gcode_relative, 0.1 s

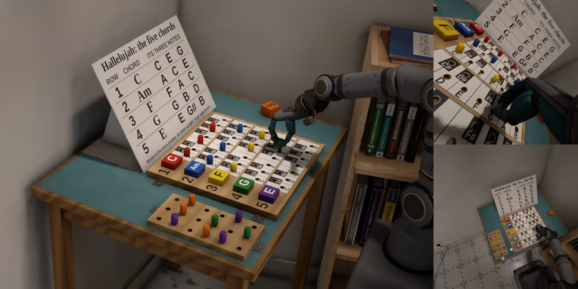R 465 -119 56, 0 0 -100, 99 -13 0, 9, tips 12 28 104, 20 49 105, 6 50 105. Base. Camera 45 1283 918, 34 -78 -52, -90 -43 7

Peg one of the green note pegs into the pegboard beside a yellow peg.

G91 G1 X-0.5 Y-0.6 Z-1.6 A0.0 B0.0 C0.0 S0.0
